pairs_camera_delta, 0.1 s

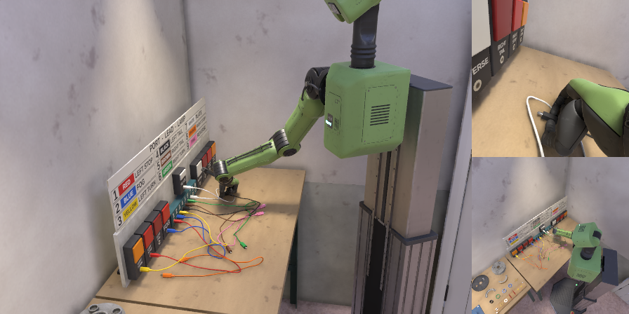R -47 173 1881, -16 84 52, 50 -38 77, 2, tips 18 34 105, 18 59 107, 6 43 72, -10 40 64. Base. Camera 877, -4 -92 -39

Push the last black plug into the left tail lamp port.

position x=+2 y=-2 z=+0 rotation rx=+0.6 ry=-0.4 rz=+0.9 grip=-2 thumb thumb_x=+0 thumb_y=+6 thumb_z=-2 index index_x=+1 index_y=-7 index_z=-3 middle middle_x=+0 middle_y=+0 middle_z=-3 ring ring_x=+0 ring_y=+0 ring_z=-3 | base forward=+0 left=+0 turn_left=+0.0
